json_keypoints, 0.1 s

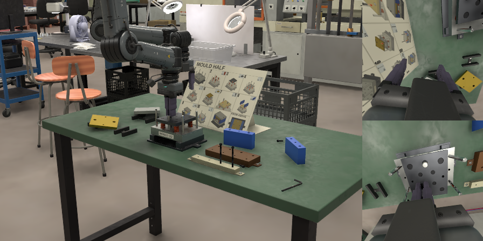R 236 -10 120, 0 0 -100, 67 -75 0, 8. L 300 200 170, 0 0 -100, -94 -34 0, 80. Base. Camera 116 -1790 622, 9 95 -29, 100 -10 -2
{"right": {"points": [235.7, -9.6, 240.1, 226.3, 0.3, 120.1, 244.9, -20.5, 120.1]}, "left": {"points": [300.5, 200.0, 290.4, 252.9, 182.7, 170.7, 347.3, 216.6, 170.2]}, "base": [0.0, 0.0, 0.000]}

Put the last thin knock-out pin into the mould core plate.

{"right": {"points": [235.5, -9.7, 232.7, 222.7, 4.4, 112.7, 248.0, -24.0, 112.7]}, "base": [-0.1, 0.0, 0.000]}
